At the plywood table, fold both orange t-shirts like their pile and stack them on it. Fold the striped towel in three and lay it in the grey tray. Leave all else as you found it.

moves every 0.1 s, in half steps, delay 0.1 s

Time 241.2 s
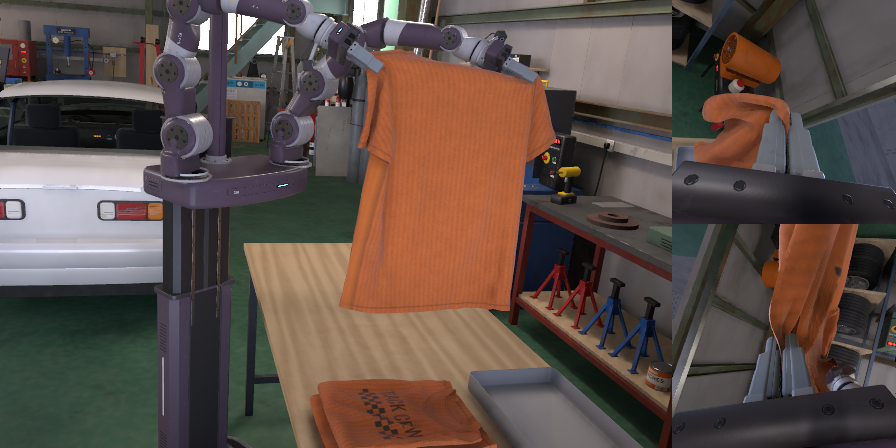C515 R524508617584550478498543590007e409477651 L623508643583538459489439421007e513491701

hold
hold
hold
hold
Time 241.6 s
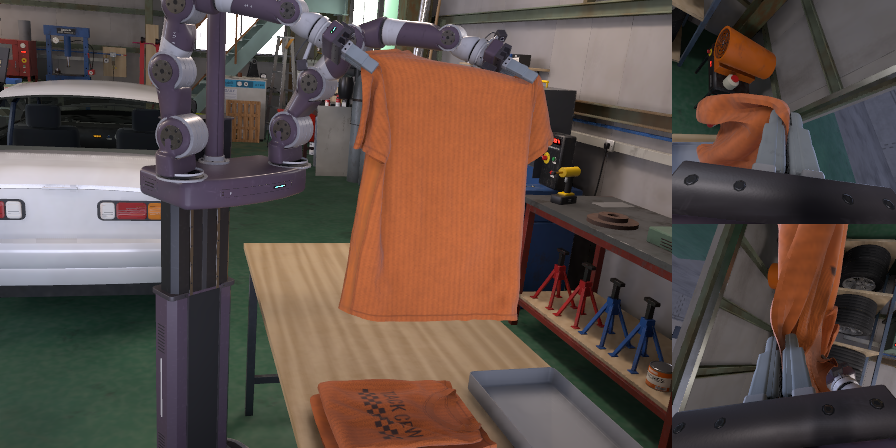C515 R522508614583550476500543590007e407477648 L621508639582537458487439422007e512491695

hold
hold
hold
hold
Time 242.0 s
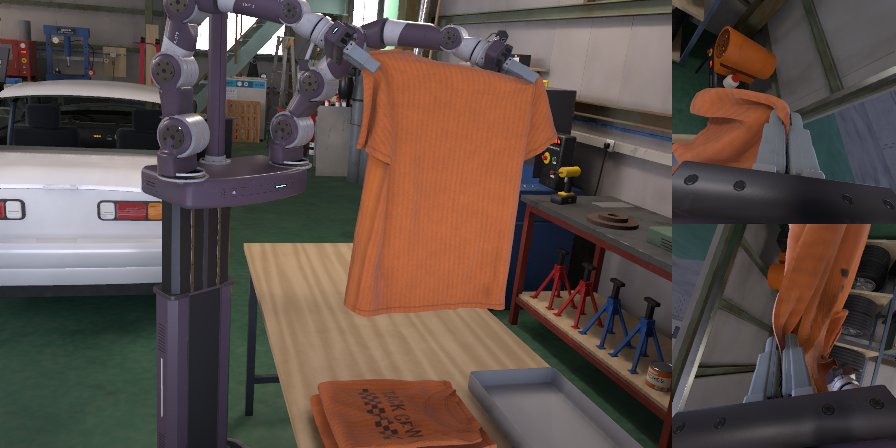C515 R523508615583550476500543590007e408477648 L622508639582538458487439422007e512492695

hold
hold
R497498503 L497498503
hold
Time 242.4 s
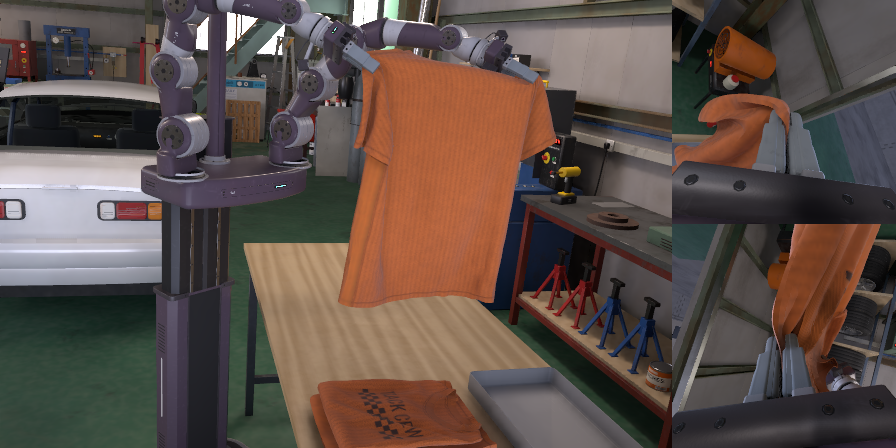C515 R523508615583550476500543590007e408477648 L622508639582537458487439422007e512492695

hold
hold
hold
hold
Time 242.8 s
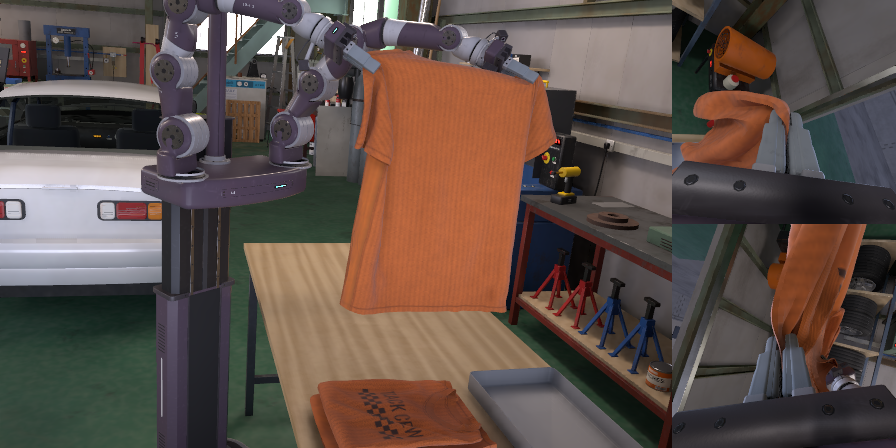C515 R523508615583550476500543590007e408477648 L622508639582538458487439422007e512492695

hold
hold
hold
hold
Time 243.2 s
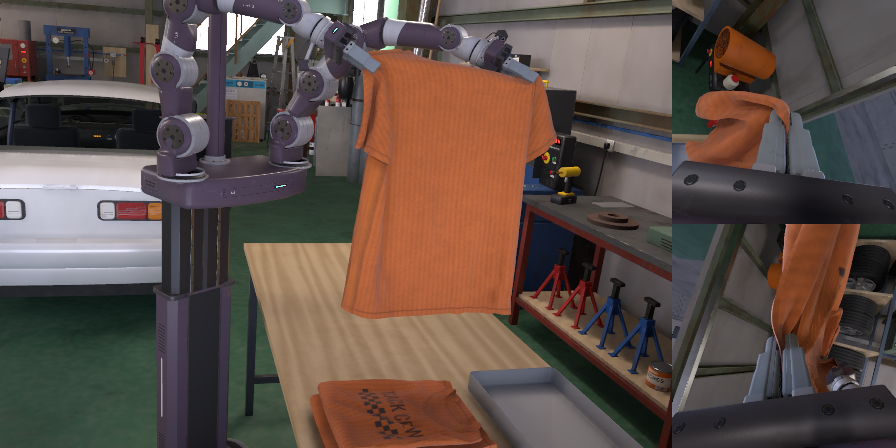C515 R523508615583550476500543590007e408477648 L622508639582538458487439422007e512492695

hold
hold
hold
hold
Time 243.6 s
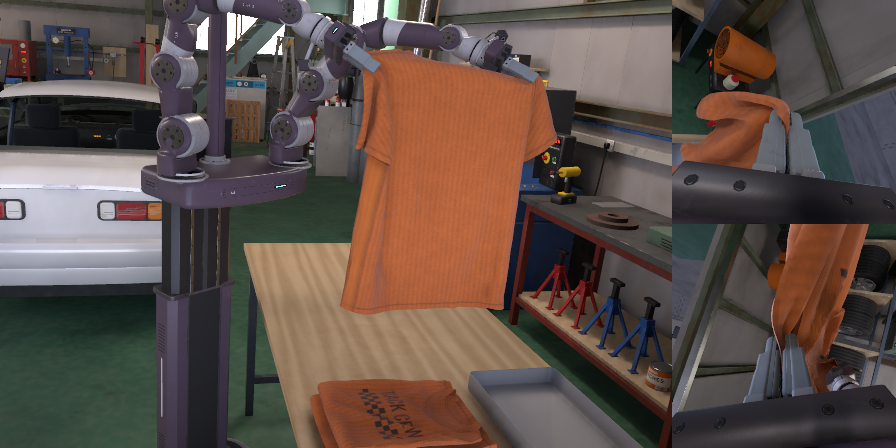C515 R523508615583550476500543590007e408477648 L622508639582538458487439422007e512492695

hold
hold
hold
hold
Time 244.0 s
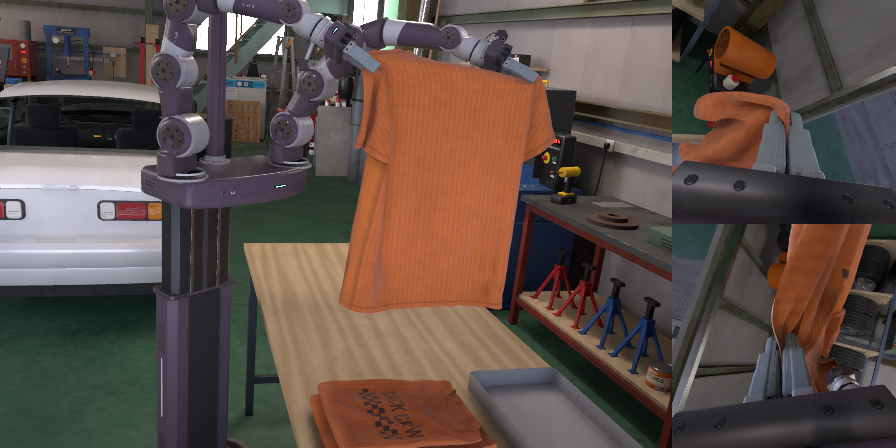C515 R523508615583550476500543590007e408477648 L622508639582538458487439422007e512492695

hold
hold
hold
hold
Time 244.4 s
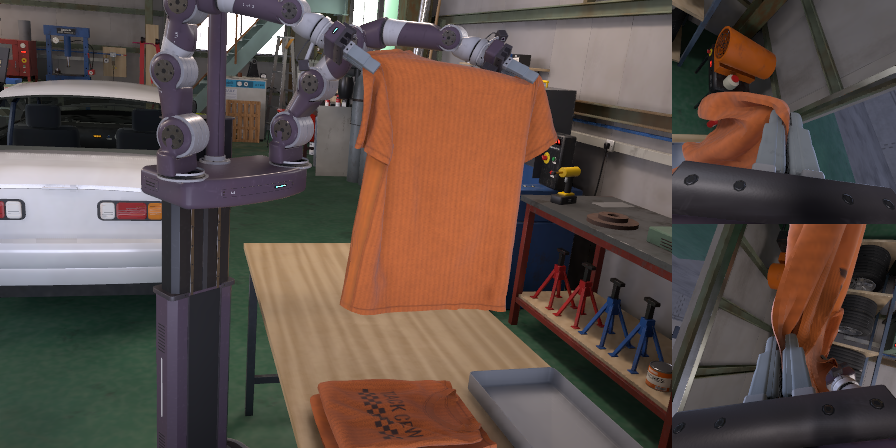C515 R523508615583550476500543590007e408477648 L622508639582538458487439422007e512492695

hold
hold
hold
hold
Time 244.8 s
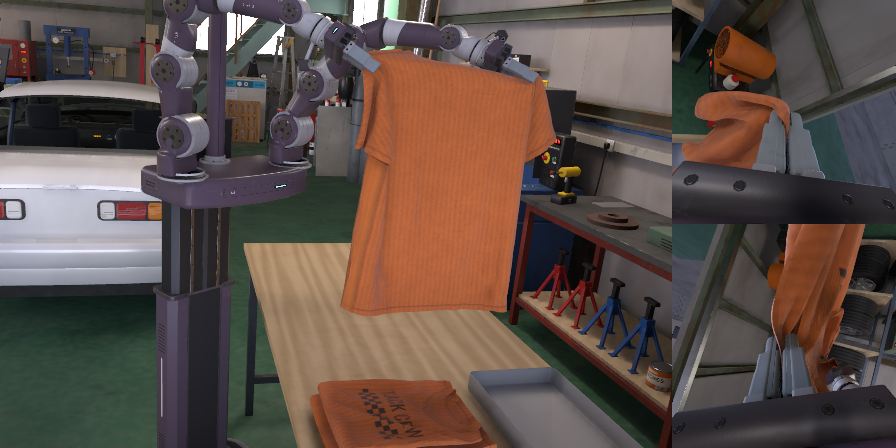C515 R523508615583550476500543590007e408477648 L622508639582538458487439422007e512492695

hold
hold
hold
hold
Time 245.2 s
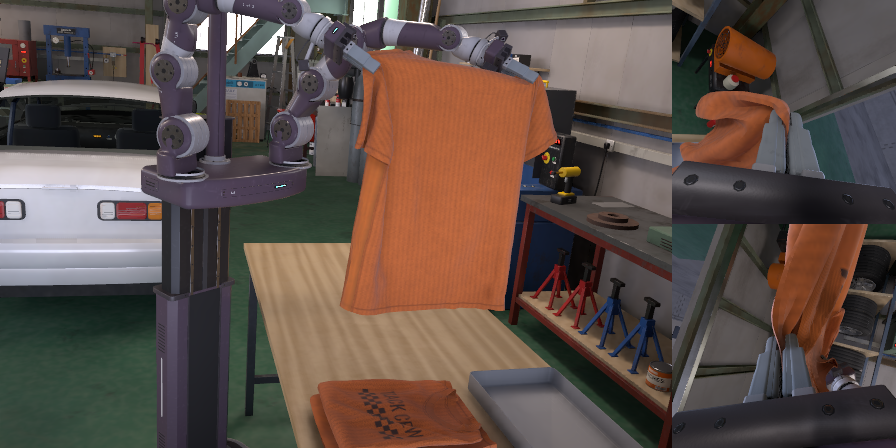C515 R523508615583550476500543590007e408477648 L622508639582538458487439422007e512492695

hold
hold
hold
hold
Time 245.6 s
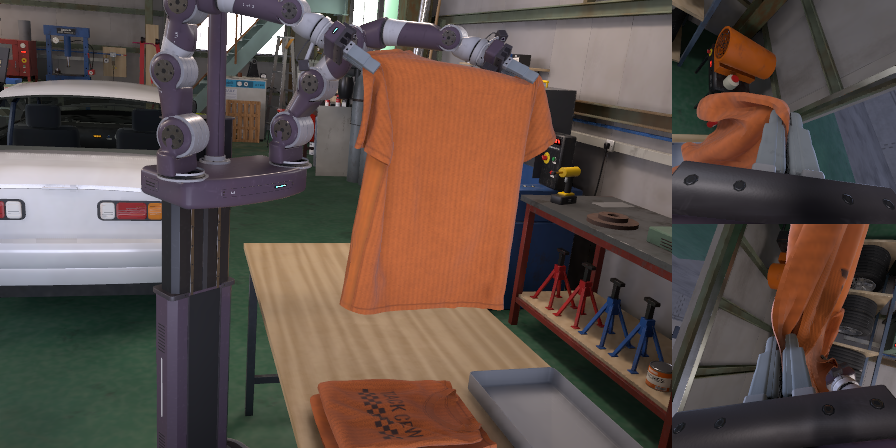C515 R523508615583550476500543590007e408477648 L622508639582538458487439422007e512492695

hold
hold
hold
hold
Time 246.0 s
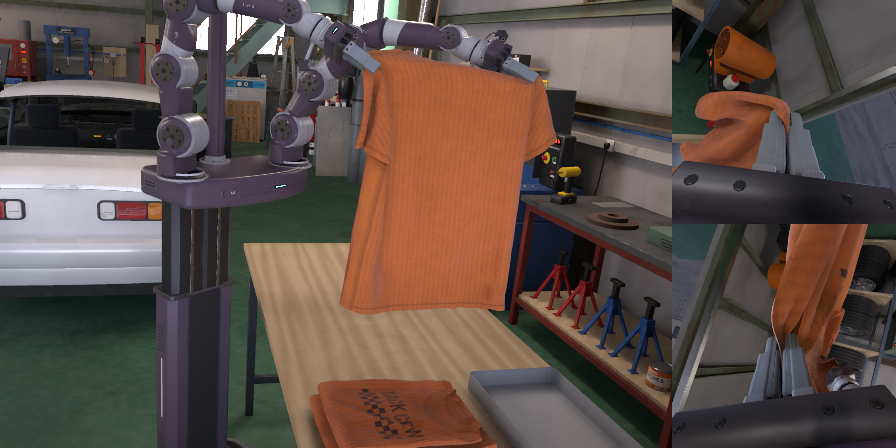C515 R523508615583550476500543590007e408477648 L622508639582538458487439422007e512492695

hold
hold
hold
hold
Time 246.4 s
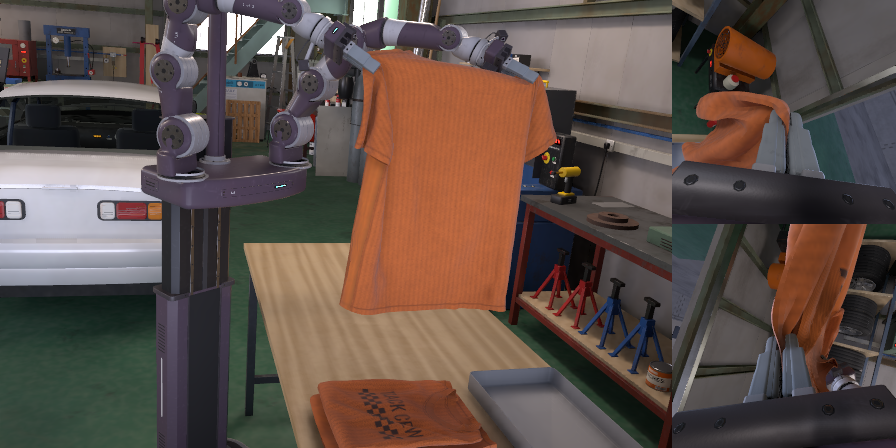C515 R523508615583550476500543590007e408477648 L622508639582538458487439422007e512492695

hold
hold
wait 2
R494502500 L496504501
R494514500e500516500 L496514501e502518499
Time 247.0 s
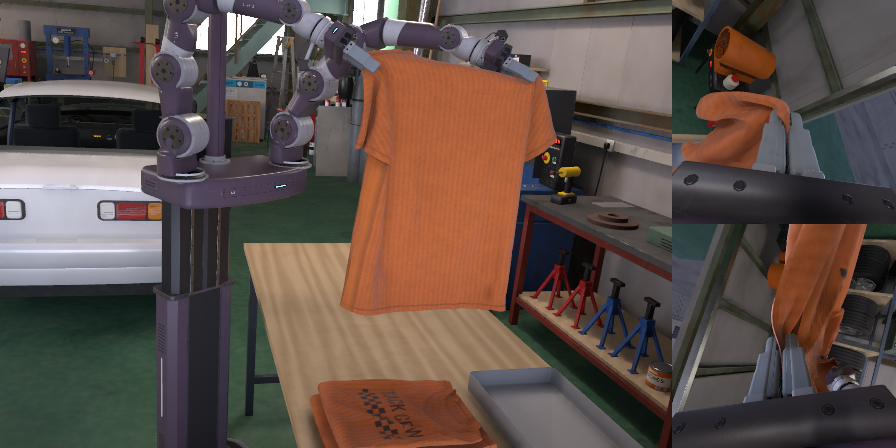C515 R523508615583550476500543590007e408477648 L622508639582537458487439422007e512492695

R496528499e500532500 L498526501e502534499
R496538499e500540500 L498538501e502542499
R496546499e500540500 L498548501e500540500
R494548500e500540500 L496548501e500540500
